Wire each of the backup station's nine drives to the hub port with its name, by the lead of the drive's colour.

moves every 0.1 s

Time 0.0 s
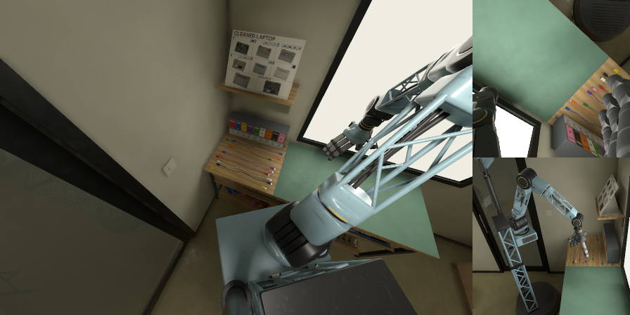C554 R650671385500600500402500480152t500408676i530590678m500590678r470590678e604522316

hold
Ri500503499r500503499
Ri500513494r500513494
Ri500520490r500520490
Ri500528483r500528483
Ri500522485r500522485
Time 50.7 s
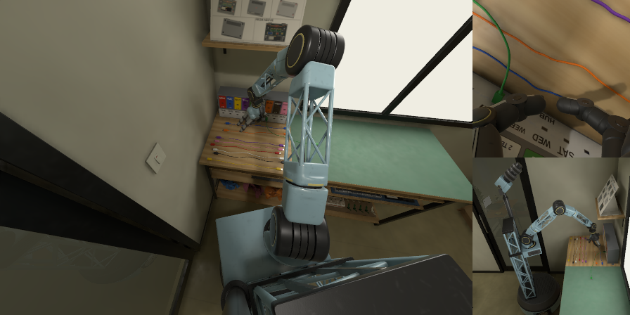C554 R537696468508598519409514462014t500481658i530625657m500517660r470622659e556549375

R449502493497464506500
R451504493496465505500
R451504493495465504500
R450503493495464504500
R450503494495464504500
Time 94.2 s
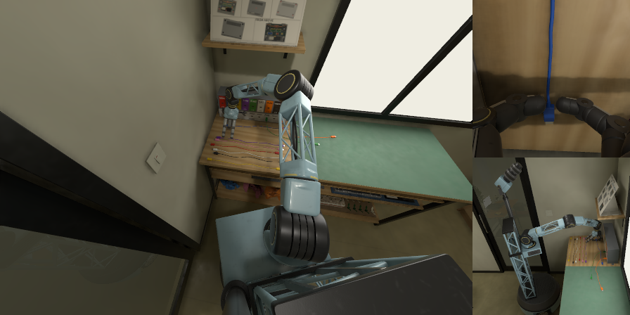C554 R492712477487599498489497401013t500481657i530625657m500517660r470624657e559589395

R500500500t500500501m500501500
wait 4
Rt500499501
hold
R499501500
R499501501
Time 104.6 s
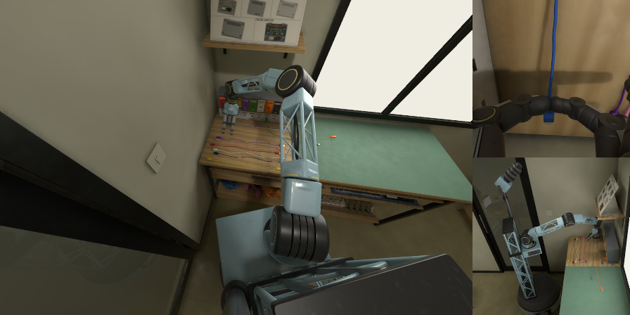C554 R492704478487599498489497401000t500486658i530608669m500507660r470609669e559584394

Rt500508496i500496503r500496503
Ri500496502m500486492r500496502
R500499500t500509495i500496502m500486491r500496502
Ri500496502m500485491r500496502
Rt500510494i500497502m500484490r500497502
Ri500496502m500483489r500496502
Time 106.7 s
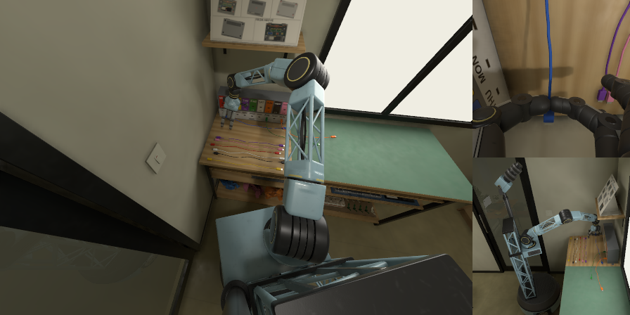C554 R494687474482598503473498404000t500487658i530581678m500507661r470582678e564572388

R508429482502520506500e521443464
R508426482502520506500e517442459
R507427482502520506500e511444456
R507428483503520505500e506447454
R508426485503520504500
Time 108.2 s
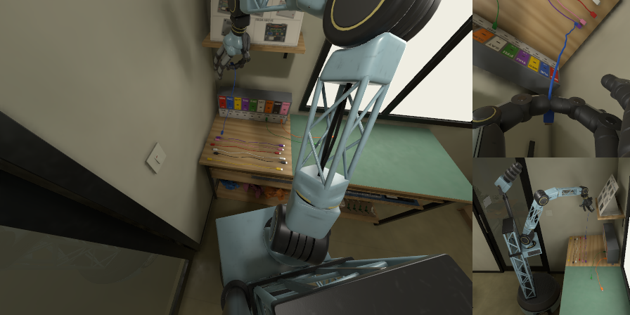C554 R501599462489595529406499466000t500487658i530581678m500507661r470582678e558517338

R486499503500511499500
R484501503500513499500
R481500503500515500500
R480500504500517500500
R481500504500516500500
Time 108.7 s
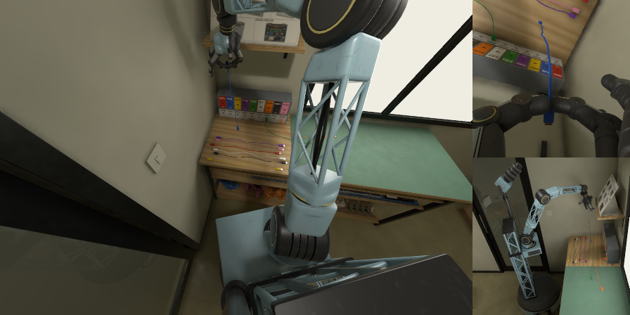C554 R493599464497595530400500491000t500487658i530581678m500507661r470582678e550518341

R481500503500515500500
R484502503501514500500
R486507503500512500500
R488512502500509500500
R490515502500508500500
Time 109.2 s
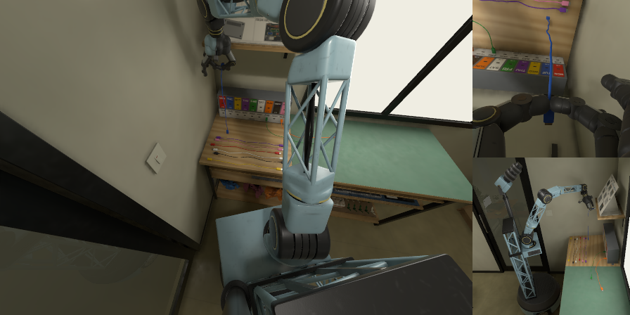C554 R485602465503595530401500512000t500487658i530581678m500507661r470582678e542521345

R493514501501506500500
R495511501501504500500
R498507500
R500504500
R500503500
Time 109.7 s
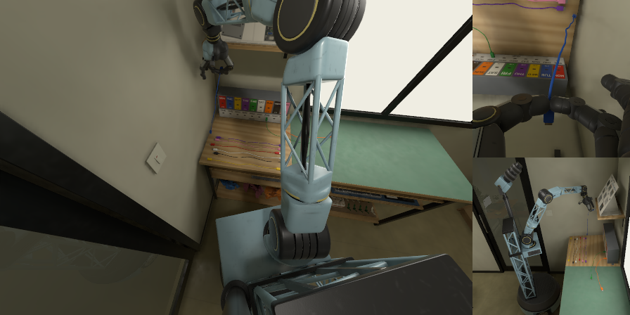C554 R484607466505595531402500517000t500487658i530581678m500507661r470582678e539522346

R500503500
R500507500
R501513500
R503524500499500500500
R505536499e504506508
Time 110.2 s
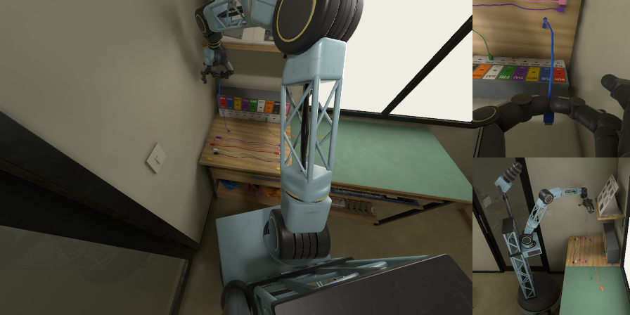C554 R484614465505595530402500517000t500487658i530581678m500507661r470582678e539523347

R520543497499500500500e512504506
R540543494498500500500
R557541492497500501500
R563541491496500501500
R561545492496500501500
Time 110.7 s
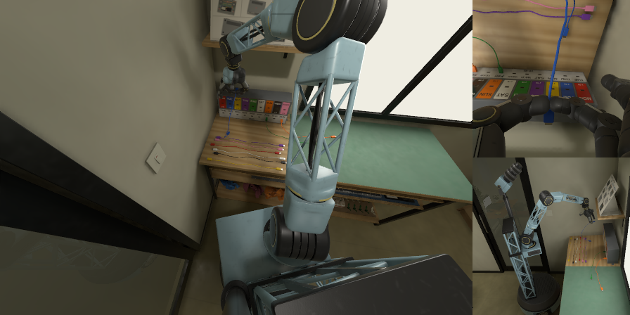C554 R507636462504596526402500517000t500487658i530581678m500507661r470582678e549523348

R556549493496500501500
R536557498496500501500
R510566503496500501500
R484570509496499500500
R470568512497497500500
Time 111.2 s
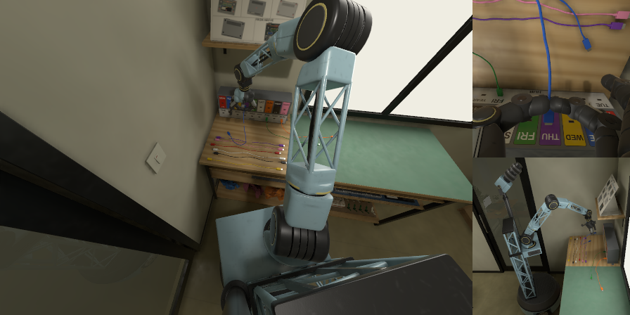C554 R516667462503598519401499517000t500487658i530581678m500507661r470582678e555533360

R460562516499493501500e483541543
R455557520502488501500e484543540
R451551523503484502500e485544536
R451545524504481503500
R456537525504482503500
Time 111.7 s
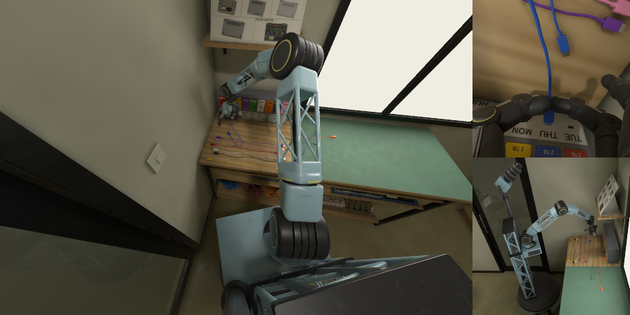C554 R493694473495598521400496492000t500487658i530581678m500507661r470582678e547555380

R463531525504485503500
R473523526503490502500
R483515526
R490507523502498501500
R494504516
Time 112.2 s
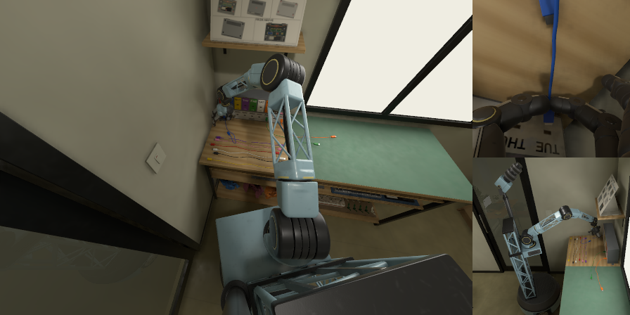C554 R483704485490597522402495480000t500487658i530581678m500507661r470582678e543572389

R497501509
hold
R500499501
hold
hold
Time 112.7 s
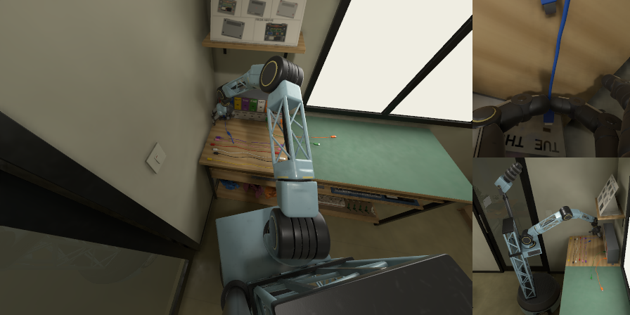C554 R482704487490597523402495480000t500487658i530581678m500507661r470582678e542574390

R498500507500501500500
R497500512
R497501512500501500500
R499501507r500497500
R500500504r500496499
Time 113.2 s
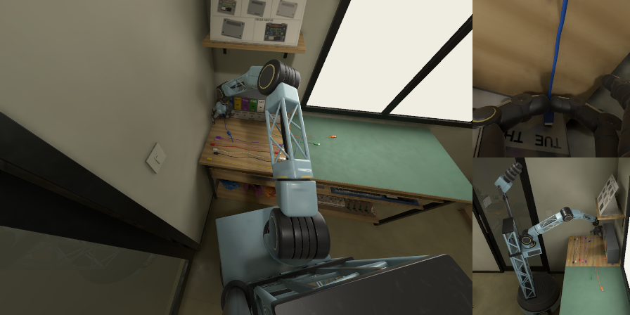C554 R482704491490597523402494481000t500487658i530581678m500507661r470579679e541577392

R500500503500501500500
R500499502500507500500r500499499
R498498501500514500500r500502500
R497498501500515500500
R498498502500512500500
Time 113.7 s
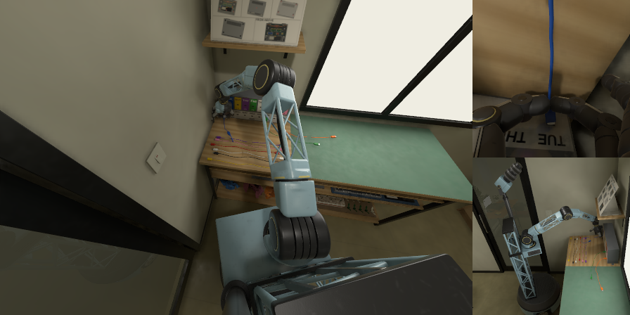C554 R481704492494597524400494497000t500487658i530581678m500507661r470576678e537576391

R499498503500508500500r500505500
R500498503500506500500r500506499
Rr500508499
Rr500508498
Rr500507497
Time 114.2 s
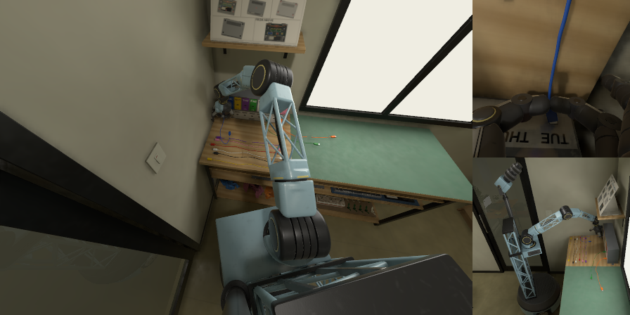C554 R481704492495597524400494504000t500487658i530581678m500507661r470580679e534576391

Rr500505497
hold
R499498501
R499498499
R499498497
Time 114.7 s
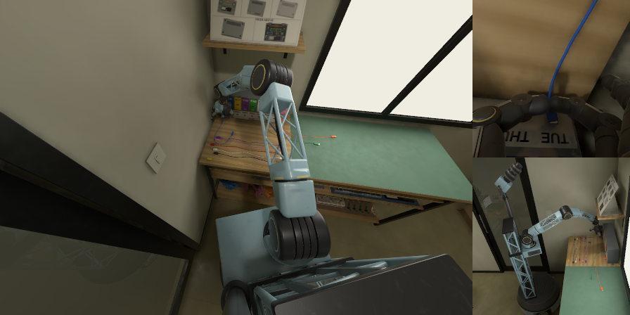C554 R481704492496597524400494504000t500487658i530581678m500507661r470579678e534576390

hold
R499500499
R499500501
R498499503
R498498504501500501500
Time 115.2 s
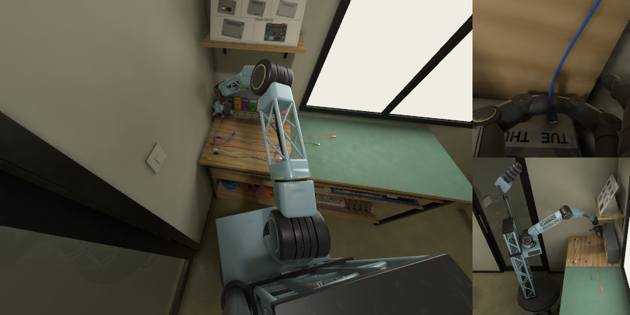C554 R481704492495597524400494504000t500487658i530581678m500507661r470579678e534575390

R497497505501501503500r500499501
R497496507500503504500
R496495508500503504500
R497496509501503504500r500505499
R497495510501502503500r500510497
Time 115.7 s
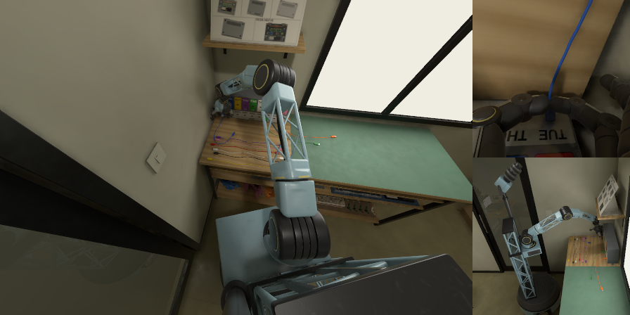C554 R480703493490596525401488508000t500487658i530579679m500507661r470574680e537576391

R497495511501502502500r500515495
R498496511501501502500
R498497513
R499496514
R499496515i500505498r500509497
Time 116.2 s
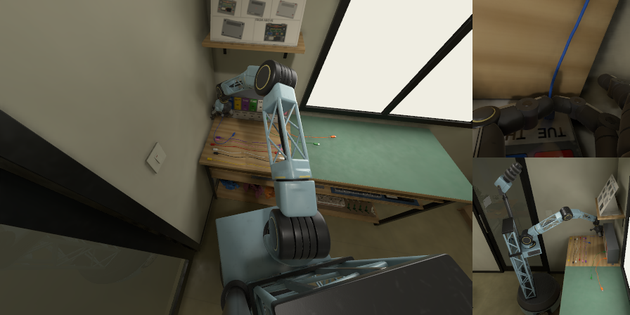C554 R479702494488596525401485508000t500491655i530576679m500508662r470571680e538577392

R500496516i500509497r500515495
Ri500513496r500520494
R500497513i500518494r500523493
R500497507500502499500i500522492
R500497503i500523492r500523493
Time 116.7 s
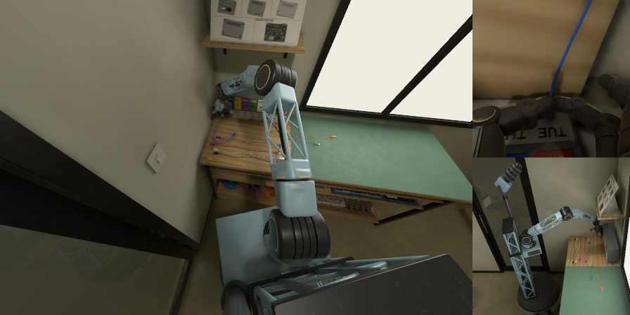C554 R480702494488596525401486508000t500492655i530578679m500509662r470572680e538577391

R500497503500502499500
Ri500504499r500509497
Ri500505498r500512495
Ri500507498r500514494
Rt500499507i500509497m500500502r500516494
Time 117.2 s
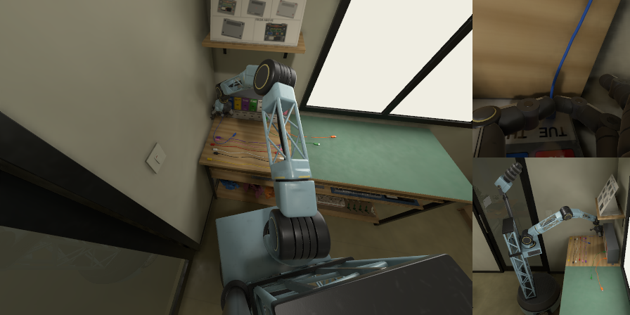C554 R480702494489596525401487508000t500493654i530578679m500510662r470573679e537576391

Rt500502510i500511496m500519508r500519493
Rt500500510i500513495r500522493
Rt500499510i500512495m500519507r500522493
Rt500496510i500509496m500513504
Rt500491511i500506498m500502501r500516495
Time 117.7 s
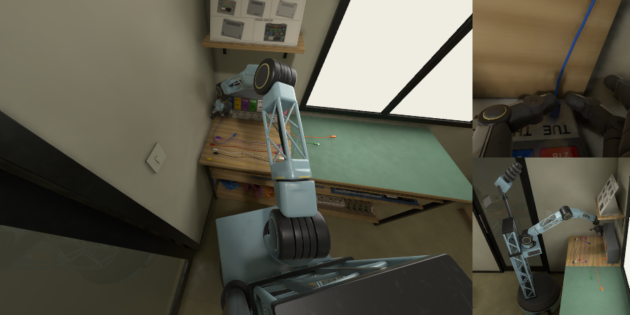C554 R481701494490596525401487510012t500497664i530584676m500532672r470582677e537575391

Rt500482514i500503500m500497499r500513496
hold
hold
Rt500495498i500498501m500498499r500499500
R494501501500499500500t500499498i500496501m500498500r500497500
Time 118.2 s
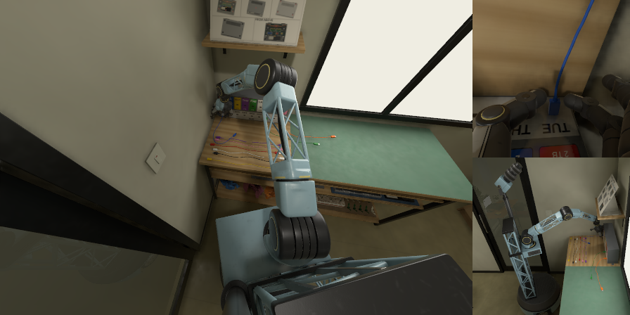C554 R480701495489596526401486509023t500482675i530581678m500528670r470578679e538576391

Rt500498500i500495502r500497499
Rr500501498
R498500499t500484502i500525492m500514499r500528492
R505490490499500498500t500476493i500547477m500511494r500553478
R512478479497501497500t500482487m500505489
